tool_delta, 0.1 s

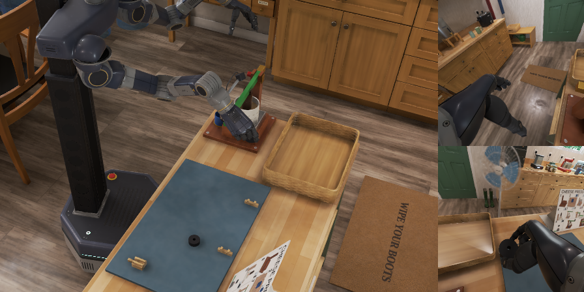R 147 1214 1386, 38 89 25, 53 1 -85, 26, tips 15 18 124, 15 74 125, 6 45 62, -10 42 56, -22 42 51. L 136 1158 1984, 13 95 -30, -90 -1 -43, 96, tips 15 12 123, 21 -106 124, 4 -106 125, -13 -107 122, -28 -104 102. Base. Camera 1450, 2 68 74, 100 -3 0

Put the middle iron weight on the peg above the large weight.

R523471459493500514485t502524494i504476494m500500500r500499500l500500500 L500500500500500500500 B500500500
